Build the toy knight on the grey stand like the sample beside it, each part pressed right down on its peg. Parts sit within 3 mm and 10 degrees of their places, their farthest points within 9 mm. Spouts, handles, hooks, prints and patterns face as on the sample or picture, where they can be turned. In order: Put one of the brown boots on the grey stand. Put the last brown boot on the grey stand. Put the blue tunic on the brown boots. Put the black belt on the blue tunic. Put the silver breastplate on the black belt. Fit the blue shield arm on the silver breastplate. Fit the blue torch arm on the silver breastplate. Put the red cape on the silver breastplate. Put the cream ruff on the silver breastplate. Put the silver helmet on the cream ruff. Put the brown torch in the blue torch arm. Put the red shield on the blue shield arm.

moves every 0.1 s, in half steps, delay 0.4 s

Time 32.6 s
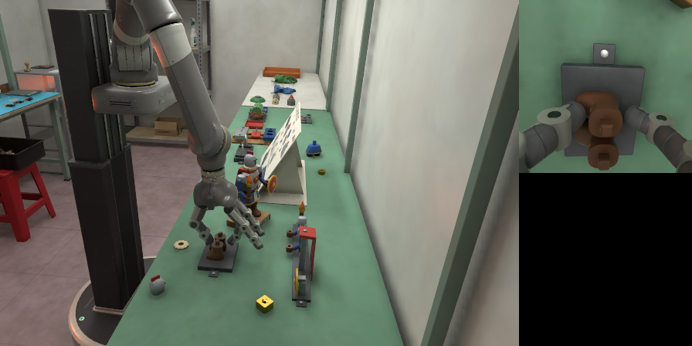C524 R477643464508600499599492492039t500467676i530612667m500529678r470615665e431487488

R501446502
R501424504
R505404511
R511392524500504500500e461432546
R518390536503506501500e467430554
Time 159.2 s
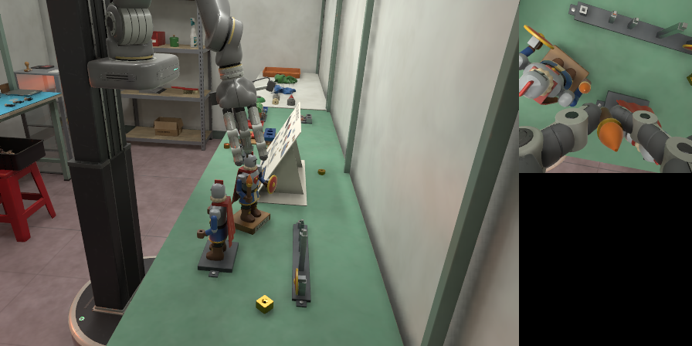C524 R487584480521597491496491400004t500485674i530595676m500513677r470595676e436435527

R453586484498532501500
R470588491500520500500
R489578498500508500500
R497558499
R501538502
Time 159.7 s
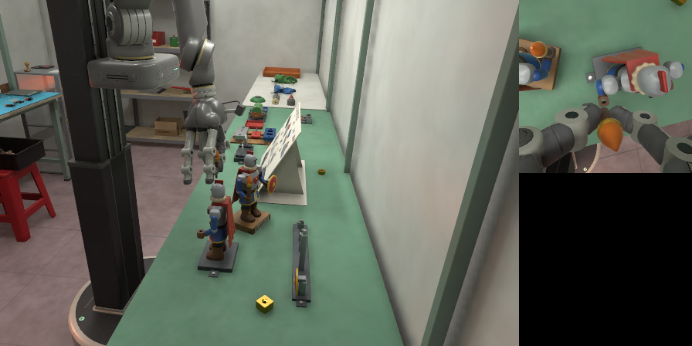C524 R470603475515597483458490410004t500485674i530595676m500513677r470595676e439442517

R501518502
hold
R500500500
hold
hold
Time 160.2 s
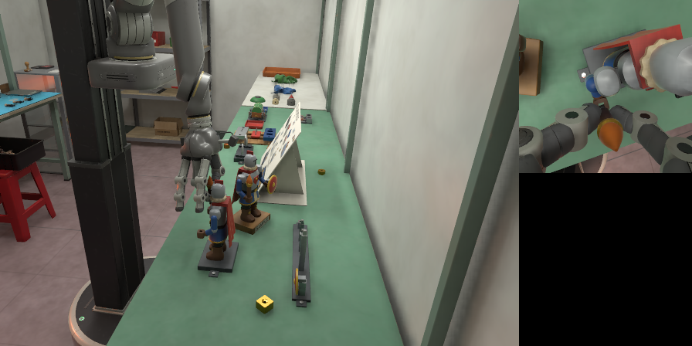C524 R470615475514597483457490410004t500485674i530595676m500513677r470595676e440452505

R500502500
R501506502498502501500
R501508502
R501510502
R500510500
R499510498
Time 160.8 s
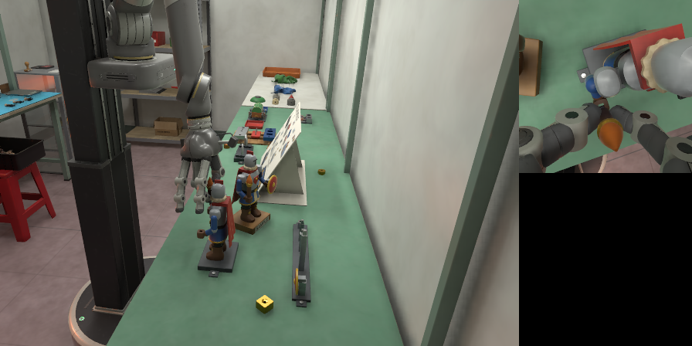C524 R469615475514597482457490410004t500485674i530595676m500513677r470595676e441453504

R500510500498498497500
R500510500497498495500
R499510498497500495500
R501512497
R503512498498500497500
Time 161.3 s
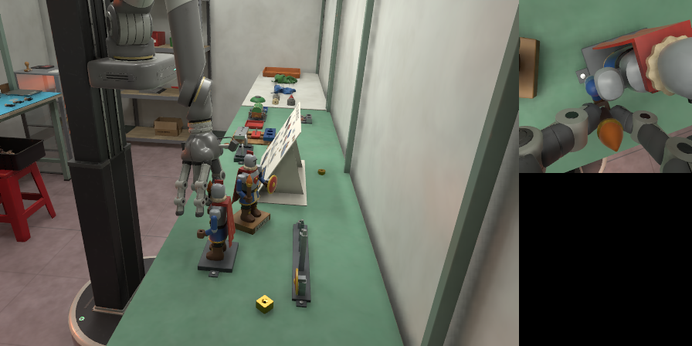C524 R470618475515597481456489411004t500485674i530595676m500513677r470595676e440455502

R504514495
R504514495
R505514494
R505510494500500500500
R502500499
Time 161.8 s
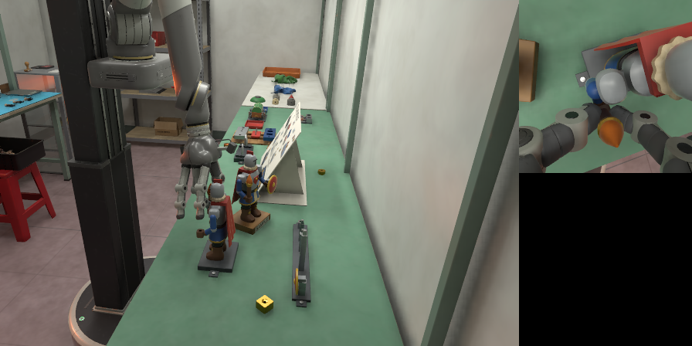C524 R470621475518596479456489411004t500485674i530595676m500513677r470595676e437458497

R501500497
hold
hold
hold
hold
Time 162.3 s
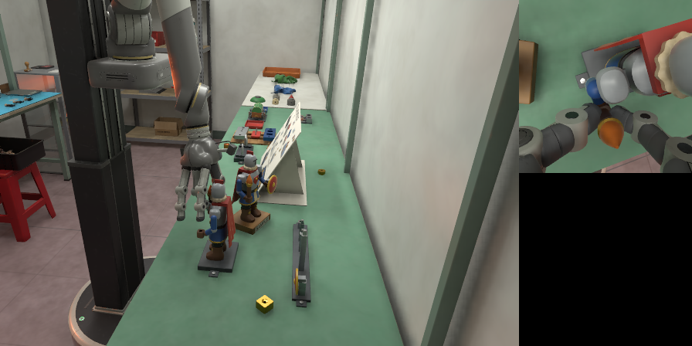C524 R470621475518596480456489411004t500485674i530595676m500513677r470595676e437458497

R501502497t500531482m500452466
R499502496501502502500t500516493m500474487
R498502497502502503500t500499500m500499500
Rt500499500m500501500
R501502497t500498500m500502500
Rt500497500m500503500
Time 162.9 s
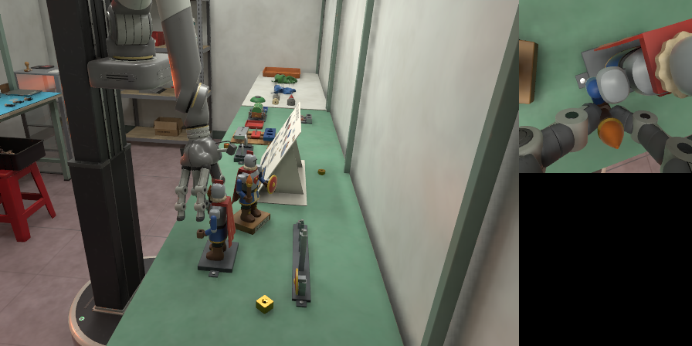C524 R470621475517596480456489411005t500485674i530595676m500513677r470595676e438458497

Rt500492500i500510495m500509500r500510495
Rt500490501i500519489m500509500r500517491
Ri500520488m500507500r500517491
Rt500497501i500518488r500516489
Ri500512491r500514490
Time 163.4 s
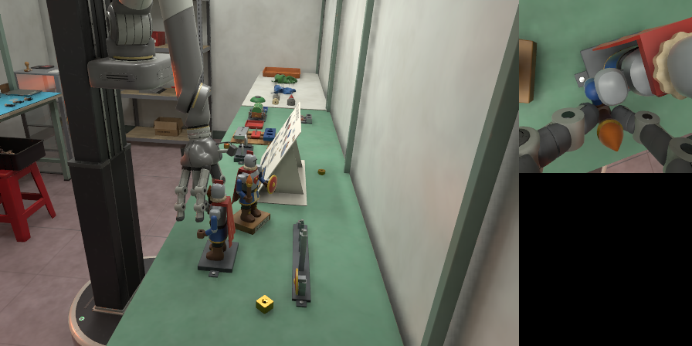C524 R470621474516597480456489411012t500481675i530595676m500516678r470595676e439458498

R500496500t500500501i500508493r500511491
R498486501m500501500r500508494
R498470501i500503497
R500448500
R502426499
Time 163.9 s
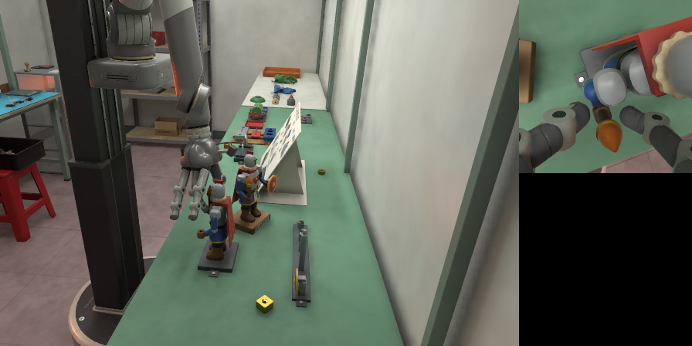C524 R470621474516597480456489411027t500473676i530621660m500524678r470619662e439458498

R502406499r500502498
R507394495500498500500
R523404480502496499500
R541424465502492499500
R564452444501488497500
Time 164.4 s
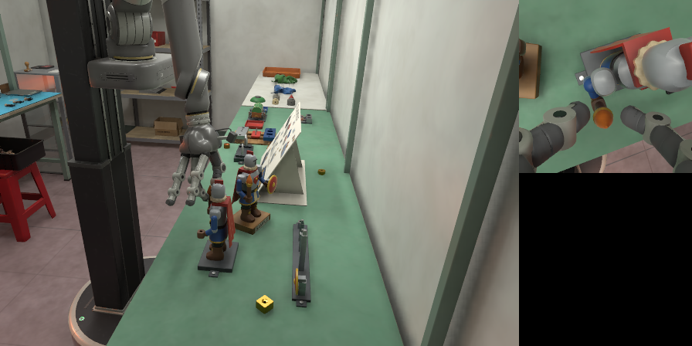C524 R470604474516597480456489411029t500473676i530624657m500525678r470623659e437444512

R578480430499488496500
R584504424499486496500
R586518424498484494500
R586528424500486493500
R585532425500486493500
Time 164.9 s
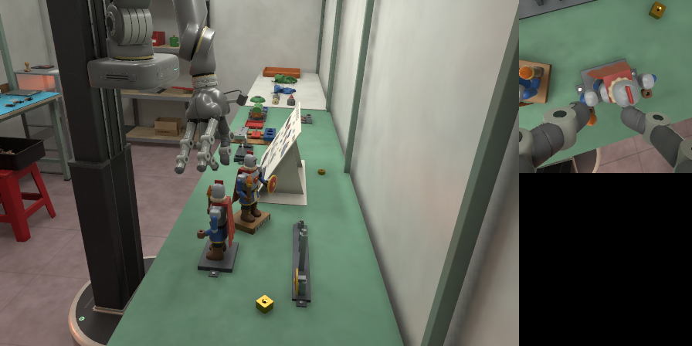C524 R483587463521596482463491408029t500473676i530624657m500525678r470623659e439439522

R585534425499486491500
R586538427499486491500
R583548429500488493500
R576560434500488493500
R562578446498490494500
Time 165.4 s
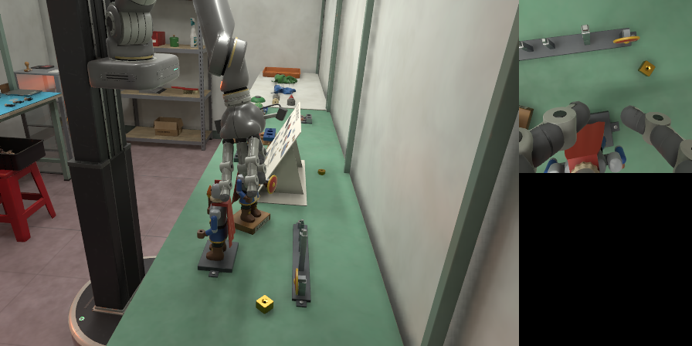C524 R505593444527595486475493404029t500473676i530624657m500525678r470623659e449456507

R547592458498494494500
R529592475498496494500
R514580485
R503558493
R499538498
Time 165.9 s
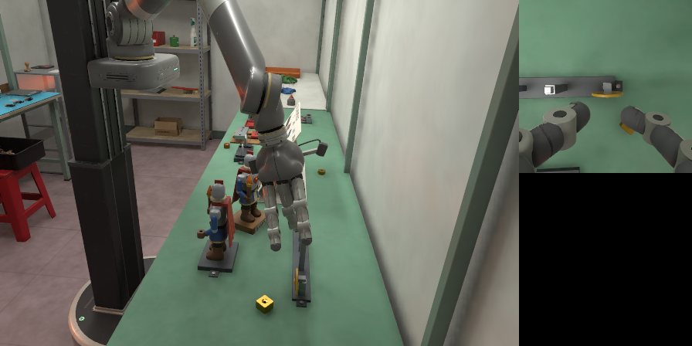C524 R526612426533594491486495401029t500473676i530624657m500525678r470623659e457486494

R500518500
hold
hold
hold
R499514503500496500500
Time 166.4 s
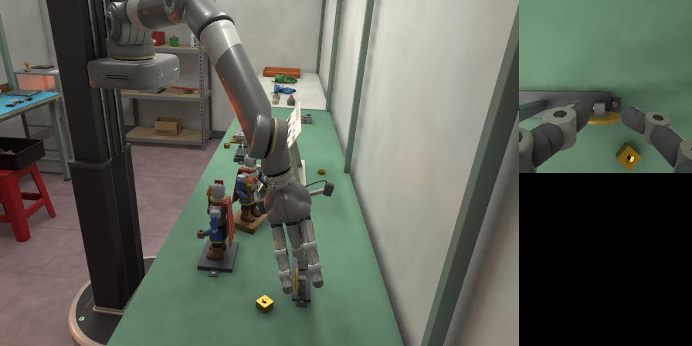C524 R528626424534593490487494401029t500473676i530624657m500525678r470623659e458499491

R501530504500492500500
R502546503
R503552501500498500500
R499544503
R500528500
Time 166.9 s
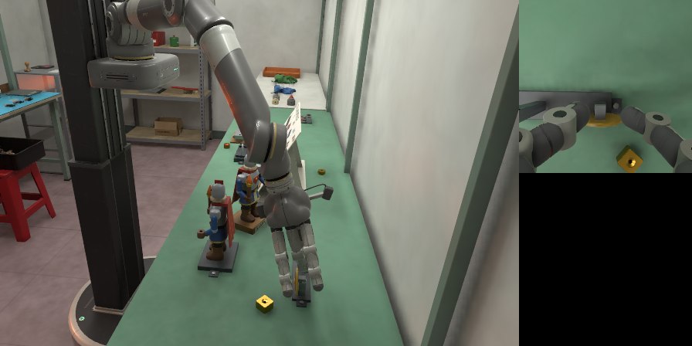C524 R529631424535593491490494401029t500473676i530624657m500525678r470623659e458501490

R500512500
hold
hold
R500500500
Rt500505500m500497501r500502498
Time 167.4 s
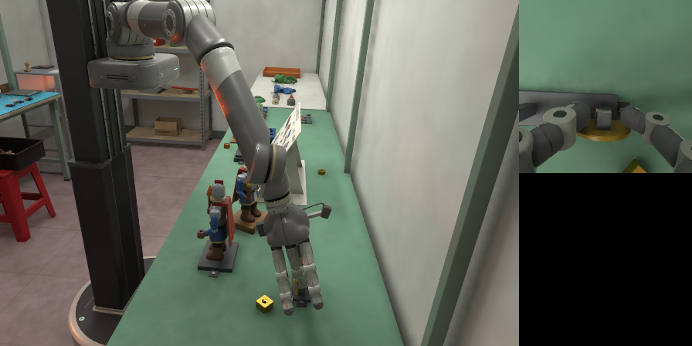C524 R529640424535593492491494401029t500473676i530624657m500525678r470623659e458510489

Rt500506500m500496501
Rm500496500
Rt500506500m500494500
Rt500506500m500494500
Rt500506500
Rt500506500m500494500
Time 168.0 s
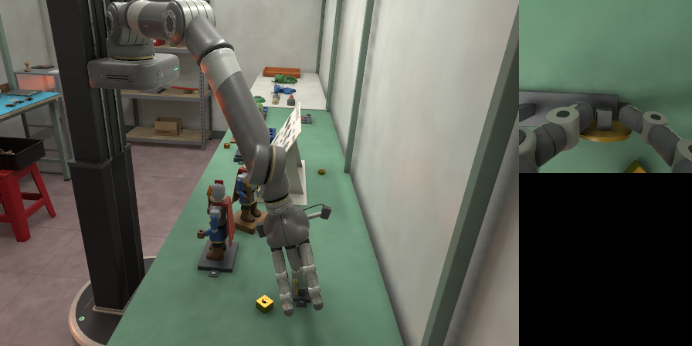C524 R529639424535593491491494401020t500478676i530624657m500522678r470622659e458510489

Rt500501499m500497499
Rt500514494i500497503m500479491r500501499
Rt500526486i500495505m500461477r500497502
Rt500536479i500493506m500449464r500494505
Ri500492506r500492506
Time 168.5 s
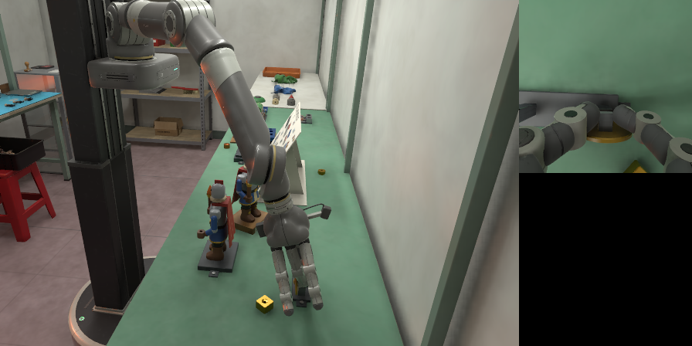C524 R529639424535593491491494401011t500483677i530624657m500517679r470622659e458510489

Ri500492506r500494504
Ri500492506r500495503
Ri500492505r500499501
R500498500i500492505r500502499
R500490500i500492505
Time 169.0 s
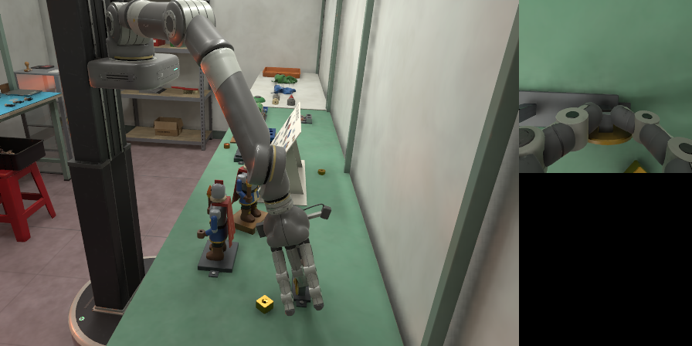C524 R529640424535593491491494401006t500485675i530615665m500515678r470610669e458510489

R500478500i500492505
R500462500i500492505
R498450501
R497428502
R492410503
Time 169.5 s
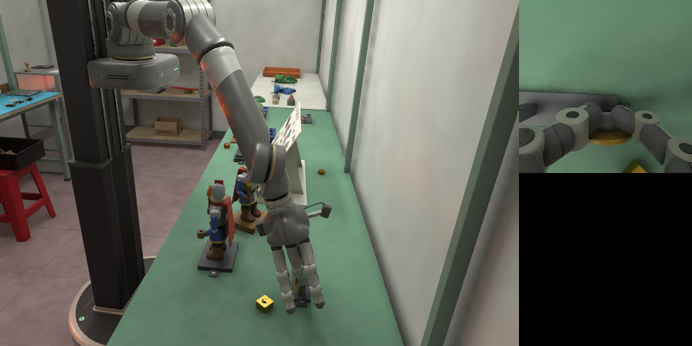C524 R529637424535593491491494401006t500485675i530604672m500515678r470608670e458508489

R476398507i500501499
R455398516501500504500
R429414524
R410434532502500506500i500498500
R396454535502500506500
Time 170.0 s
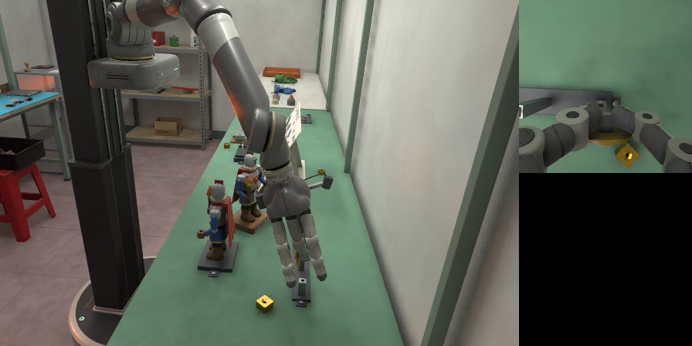C524 R526616425535593491491494401006t500485675i530598676m500515678r470608670e455488491

R392464537500500507500i500496501
R391468538500500507500
R391470538503500508500
R391474538503500508500
R395482538500502507500
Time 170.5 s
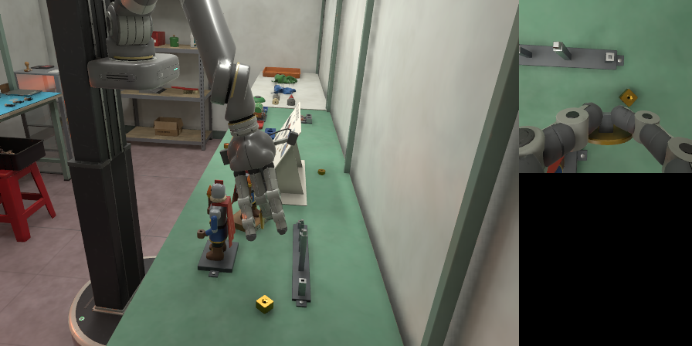C524 R502599434531595490490492401006t500485675i530596675m500515678r470608670e442462497

R412502531502502506500
R432524525
R460550513502500503500
R483570504
R497580502
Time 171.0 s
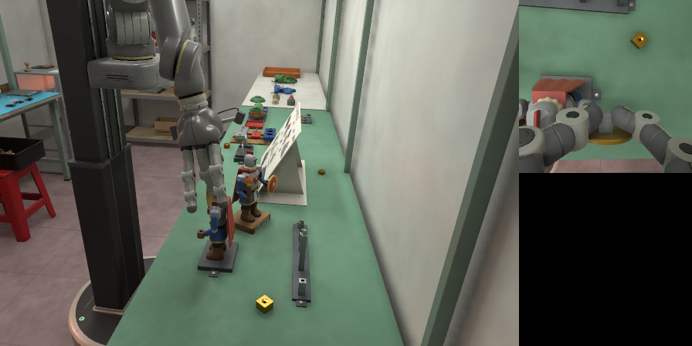C524 R472594444525596489490492401006t500485675i530595676m500515678r470608670e427447502

R498576501
R498558501
R500536500
R500516500
hold
